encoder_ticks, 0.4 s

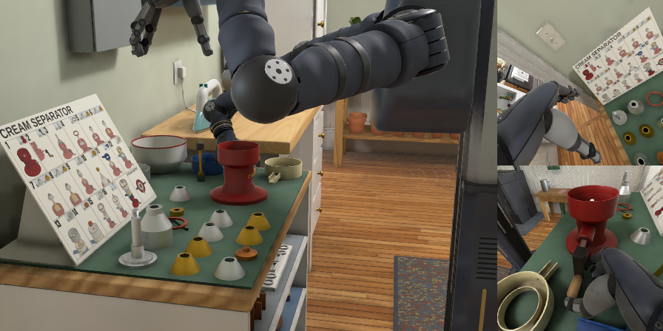R joints 70 42 -105 49 140 -89 -78, 463 -311 30, -62 3 -79, 8 100 -2, 30, tips 18 15 124, 18 75 125, 7 45 63, -10 43 56, -22 42 50. L joints 74 51 -29 119 68 -117 46, 486 272 420, 0 1 -100, -100 0 0, 96, tips 15 12 123, 21 -106 124, 4 -106 125, -13 -107 122, -28 -104 102. Torso joints 708. Base. Camera 156 1319 517, 18 -95 -27, -98 -19 0
2847,2530,853,2605,3641,1034,1158,30,18,15,124,18,75,125,7,45,63,-10,43,56,-22,42,50,2891,2626,1721,3404,2821,722,2567,96,15,12,123,21,-106,124,4,-106,125,-13,-107,122,-28,-104,102,708,0,0,2048

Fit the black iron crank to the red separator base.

2845,2525,860,2610,3636,1038,1136,15,21,51,114,20,42,114,7,45,63,-10,43,56,-21,42,50,2891,2626,1721,3404,2821,722,2566,96,15,12,123,21,-106,124,4,-106,125,-13,-107,122,-28,-104,102,708,0,0,2048
